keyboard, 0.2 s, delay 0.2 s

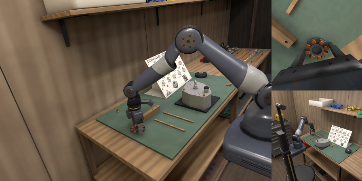R -61 554 775, 0 100 0, 33 0 -94, 82. Base. Camera 581, -5 40 92, 99 13 0

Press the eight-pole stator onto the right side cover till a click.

> r5 x16
